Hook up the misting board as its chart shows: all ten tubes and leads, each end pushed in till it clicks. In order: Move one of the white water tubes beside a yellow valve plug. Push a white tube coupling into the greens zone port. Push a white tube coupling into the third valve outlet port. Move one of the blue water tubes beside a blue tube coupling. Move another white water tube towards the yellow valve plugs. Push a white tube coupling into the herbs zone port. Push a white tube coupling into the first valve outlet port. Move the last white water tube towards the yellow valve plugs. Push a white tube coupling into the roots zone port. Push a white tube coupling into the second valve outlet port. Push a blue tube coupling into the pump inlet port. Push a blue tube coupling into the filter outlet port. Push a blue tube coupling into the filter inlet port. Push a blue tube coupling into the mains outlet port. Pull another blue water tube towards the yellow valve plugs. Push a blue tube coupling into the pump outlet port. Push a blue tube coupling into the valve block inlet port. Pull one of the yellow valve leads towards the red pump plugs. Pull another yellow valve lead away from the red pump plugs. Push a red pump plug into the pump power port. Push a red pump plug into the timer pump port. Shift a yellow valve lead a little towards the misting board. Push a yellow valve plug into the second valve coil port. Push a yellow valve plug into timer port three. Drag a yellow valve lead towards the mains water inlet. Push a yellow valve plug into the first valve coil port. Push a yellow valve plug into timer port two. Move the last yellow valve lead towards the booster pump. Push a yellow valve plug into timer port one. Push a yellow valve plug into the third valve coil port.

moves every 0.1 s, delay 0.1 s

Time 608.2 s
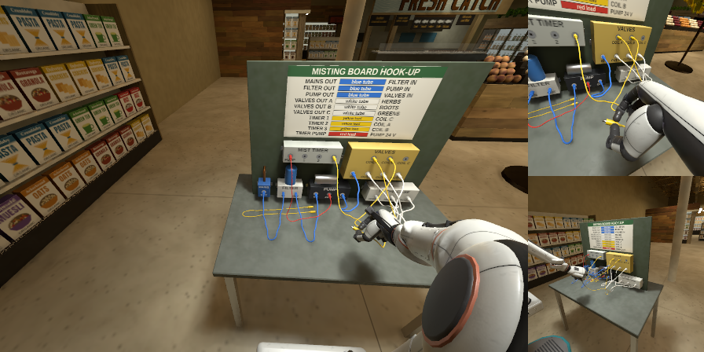C535 R593643370467588534569498572000t525551655i528576657m510564589r486561579l468559572e540531255

R491469521507506490500
R483475532507507487500
R480479540507509487500
R479481542505510489500
R479483540502510491500
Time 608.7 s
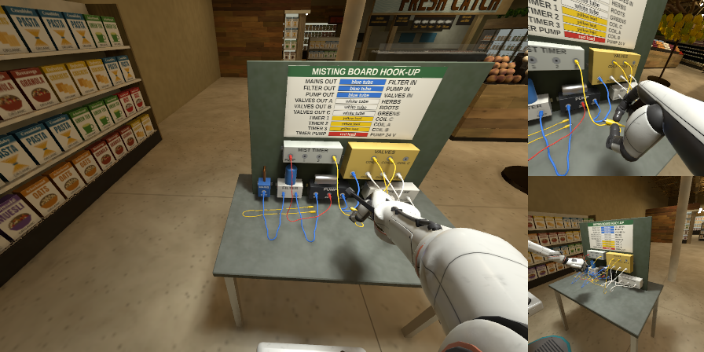C535 R588629385490588547576476561000t525551655i528576657m510564589r486561579l468559572e540532250

R479485539500510493500
R480486544500513494500
R479486549499516495500
R479488550497518497500
R480490548497519499500
